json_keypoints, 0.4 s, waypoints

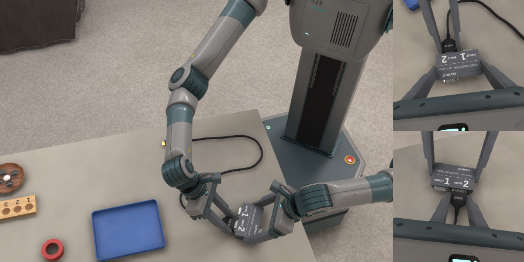R 732 -43 21, -11 56 -82, 98 20 1, 39. L 699 21 20, 11 -56 -82, -98 -21 0, 109. Camera 1383 212 1385, -53 -29 -80, -47 88 -1
{"right": {"points": [745.2, -110.6, 118.9, 703.0, -48.8, 20.6, 760.6, -36.8, 20.9]}, "left": {"points": [685.4, 87.8, 119.3, 635.8, 7.7, 20.7, 762.4, 34.7, 20.1]}}

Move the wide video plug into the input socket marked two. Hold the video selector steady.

{"right": {"points": [746.7, -115.2, 119.7, 708.5, -53.6, 21.0, 756.4, -43.2, 21.1]}, "left": {"points": [685.4, 87.0, 116.0, 640.5, 7.6, 17.7, 757.5, 31.8, 17.5]}}
